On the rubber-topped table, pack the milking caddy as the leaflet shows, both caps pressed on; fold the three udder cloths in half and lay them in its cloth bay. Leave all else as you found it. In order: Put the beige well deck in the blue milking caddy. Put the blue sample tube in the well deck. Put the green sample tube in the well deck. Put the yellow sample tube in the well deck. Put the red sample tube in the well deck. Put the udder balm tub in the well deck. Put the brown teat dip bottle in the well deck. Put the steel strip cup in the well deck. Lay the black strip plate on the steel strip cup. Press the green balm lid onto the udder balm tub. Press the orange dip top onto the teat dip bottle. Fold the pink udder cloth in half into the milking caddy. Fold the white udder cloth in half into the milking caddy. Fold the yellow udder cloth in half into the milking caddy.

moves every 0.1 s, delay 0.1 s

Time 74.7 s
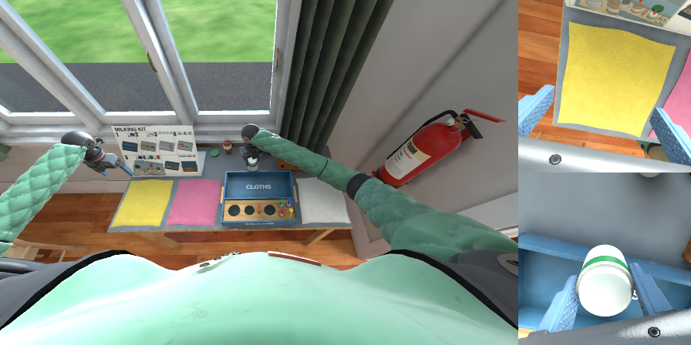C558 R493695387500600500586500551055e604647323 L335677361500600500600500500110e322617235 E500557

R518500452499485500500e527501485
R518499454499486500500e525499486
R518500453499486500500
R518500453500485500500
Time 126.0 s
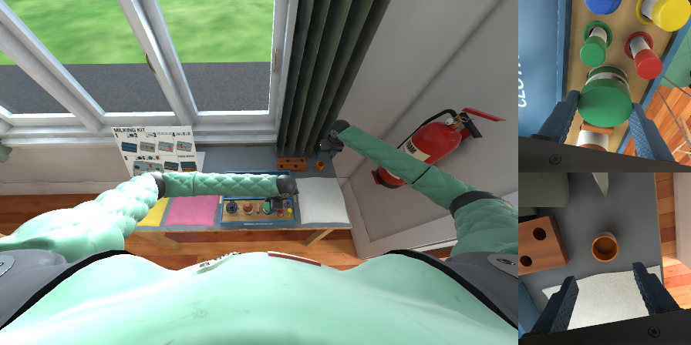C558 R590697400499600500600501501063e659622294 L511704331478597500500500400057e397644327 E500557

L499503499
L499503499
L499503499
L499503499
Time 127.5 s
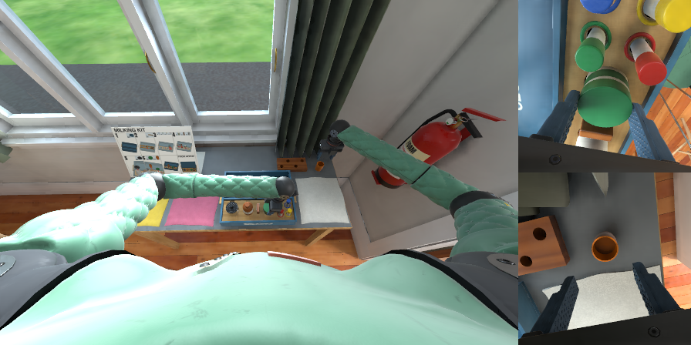C558 R590697400499600500600501501063e659622294 L511706331477597500500500400057e397645327 E500557

L501506499
L500507499
hold
hold
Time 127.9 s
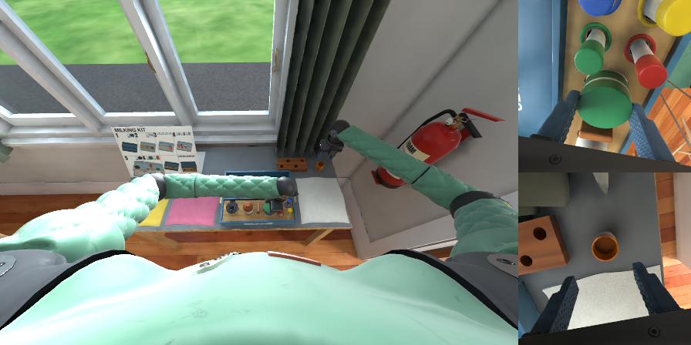C558 R591697400499600500600501501063e659622295 L511707332477597500501500400057e398645327 E500557

L500506499
L499507499
L499507499
hold
hold
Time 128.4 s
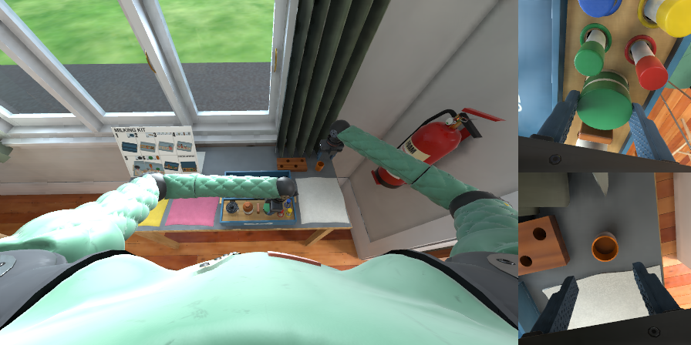C557 R591697400499600500600501501063e659622295 L511707332477597500501500400056e398645327 E500557

L499507499
hold
L499508499
hold
L499507499
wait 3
L499508499
hold
hold
L499506499
L499504499
L498502499
L498500499
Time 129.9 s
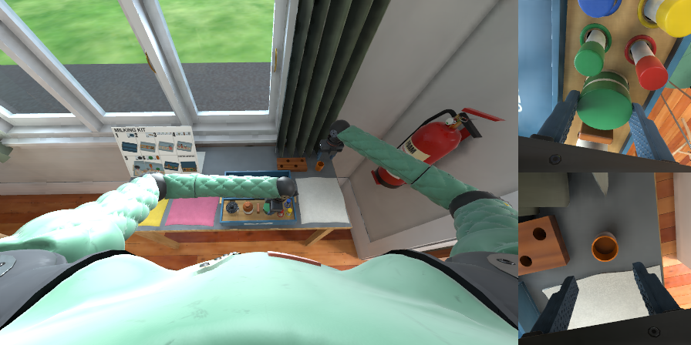C558 R591697400499600500600501501063e659622295 L511707332477597500500500400056e398645327 E500557

L498498499
L499496499
L499495499
hold
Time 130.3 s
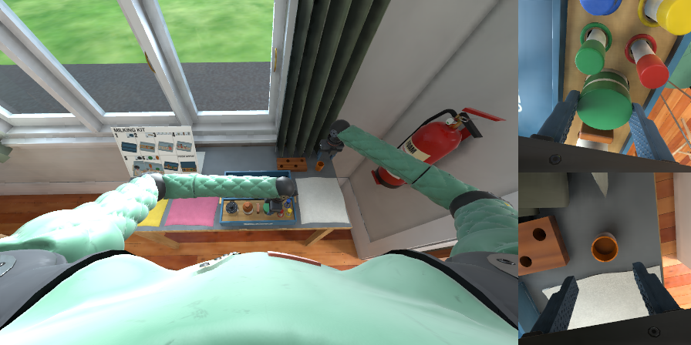C558 R590697400499600500600501501063e659622294 L511706331478597500500500400056e397645326 E500557

hold
hold
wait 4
L499500499
L499501499
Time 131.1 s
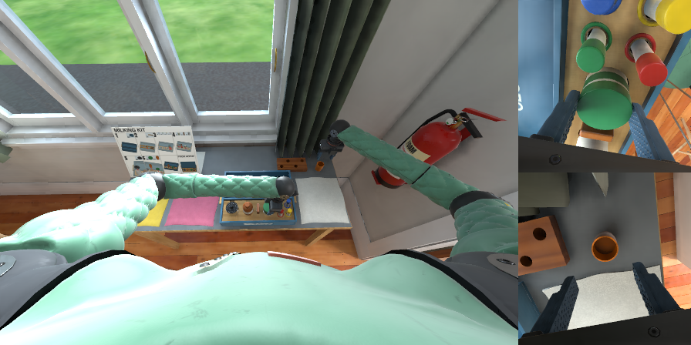C558 R590697400499600500600501501063e659622294 L511706331478598500500500400056e397645326 E500557

L499502499
L499501499
L499499499
hold
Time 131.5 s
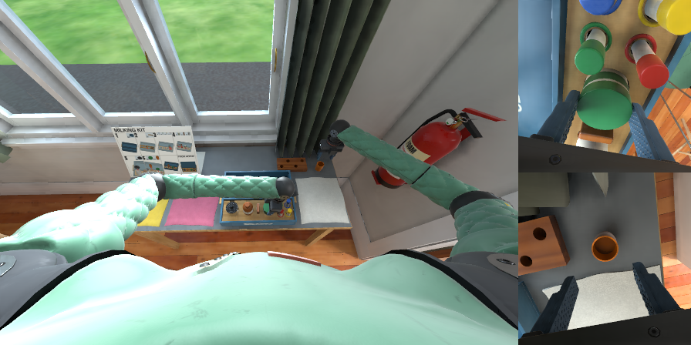C558 R590697400499600500600501501063e659622294 L511707331478598500500500400056e397645326 E500557

R499498499
hold
hold
hold
L499499499500500500512
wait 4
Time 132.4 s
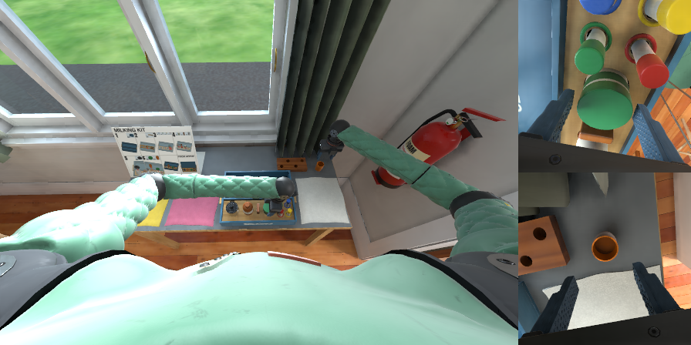C558 R590697400499600500600501501063e659622294 L510707331478597500500500400068e397645326 E500557

hold
R499500499 L500491499
R500502500 L500482499
R500504501 L499474499e502489512
R499505501 L497471499e501475525
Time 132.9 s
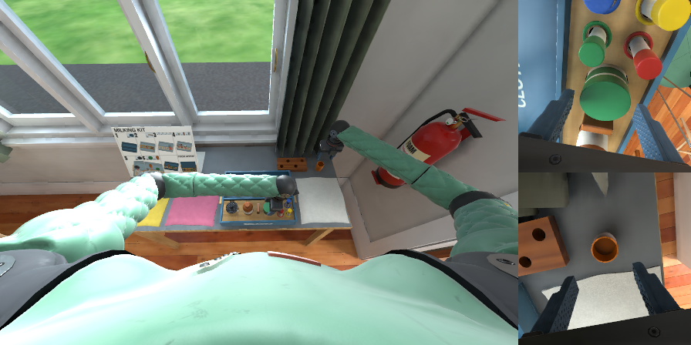C558 R591698400499600500600501501063e658623294 L511701331478597500500500400068e397643328 E500557

R499506501 L492469501e496461534
R500507501 L483472504e487463526
R500507501 L469482507e473475508
R499507500 L457492508e461482496
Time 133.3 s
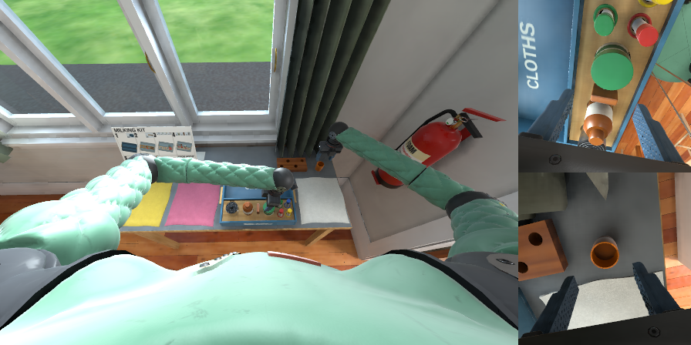C558 R591702401499600500600501502063e657624294 L503690333478597500500500400068e390629337 E500557

R499506500 L451496509e456482491
R500506500 L451497510
R500507501 L453498510
R500507501 L454498510
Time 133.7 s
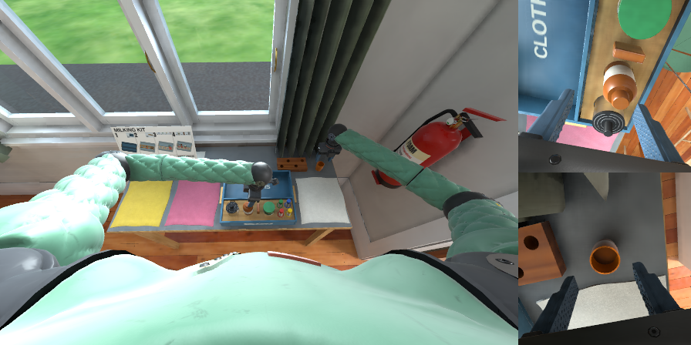C558 R591705402499600500600501501063e656625295 L484689338478598500500500400068e371621332 E500557

R500507500 L453498511
R500506500 L453497511
R499506500500501499500 L451498510
R499505500 L452498509e464476481
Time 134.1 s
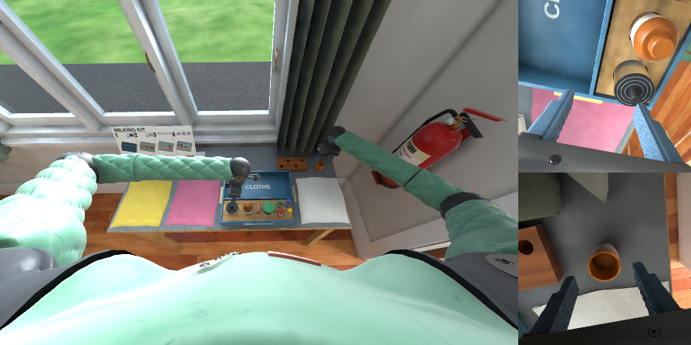C558 R592709402500600500600500501063e655627295 L463688343478598500500500400068e353613323 E500557

R499505500500500500500 L452499509
R500505500 L452500508500500499497
R500506499 L453503506
R500506499 L451504506500499498495
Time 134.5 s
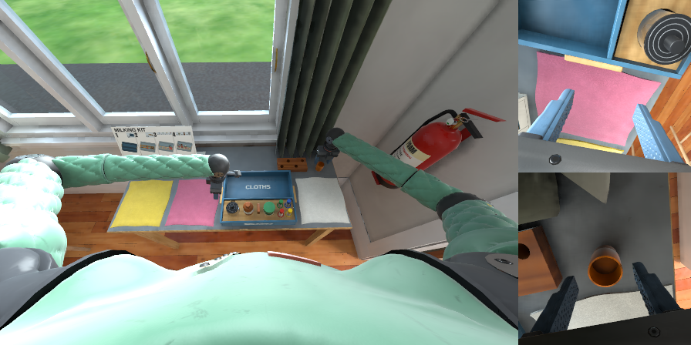C558 R592712402500600500600500501063e654628295 L443689346479598500500500400065e338603312 E500557

R500505500 L453506504500500497500
R500504500 L453509502500500496497
R500504499 L455511500501500495500e475480470
R500505499 L455512499501500495496
